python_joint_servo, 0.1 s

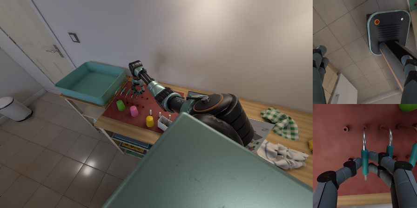R joints 42 24 56 19 -97 -36, 604 -447 983, 4 1 -100, 92 38 4, 7, tips 0 -12 145, 12 12 146, -12 12 147. L joints -50 14 133 11 -85 90, 146 259 867, -5 -4 -100, -16 -99 4, 126, tips 0 75 145, 12 -74 147, -12 -74 147. Torso joints 846. Base. Head -50 51. Camera 101 -59 1602, 40 -48 -78, -77 -64 0
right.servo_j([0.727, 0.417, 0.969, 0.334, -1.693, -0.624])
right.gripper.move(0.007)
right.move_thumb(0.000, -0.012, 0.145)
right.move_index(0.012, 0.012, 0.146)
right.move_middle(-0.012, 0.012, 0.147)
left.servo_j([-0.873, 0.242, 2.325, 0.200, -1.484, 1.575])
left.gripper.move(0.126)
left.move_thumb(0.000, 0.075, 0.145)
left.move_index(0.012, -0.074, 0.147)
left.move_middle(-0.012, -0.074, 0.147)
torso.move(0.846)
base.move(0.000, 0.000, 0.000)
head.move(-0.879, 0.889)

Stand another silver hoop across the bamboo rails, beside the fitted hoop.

right.servo_j([0.735, 0.434, 1.018, 0.349, -1.752, -0.616])
right.gripper.move(0.000)
right.move_thumb(0.000, -0.001, 0.141)
right.move_index(0.012, 0.004, 0.144)
right.move_middle(-0.012, 0.002, 0.143)
head.move(-0.878, 0.889)
